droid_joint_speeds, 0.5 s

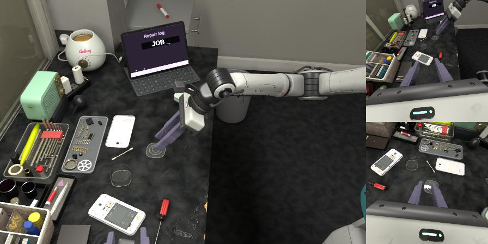R joints 33 39 -28 97 -141 71 20, 619 -282 67, 61 11 -79, 14 -99 -3, 30. L joints 56 26 -38 69 -90 73 -53, 626 70 169, 22 -78 -59, -96 -26 0, 52. Torso joints 315. Camera 481 382 819, 8 -70 -71, -99 -11 0

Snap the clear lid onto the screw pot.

[0.08, -0.05, -0.04, -0.04, -0.16, 0.18, 0.20, 0.59, 0.00, 0.00, 0.00, 0.00, 0.00, 0.00, 0.00, 0.59, 0.000]
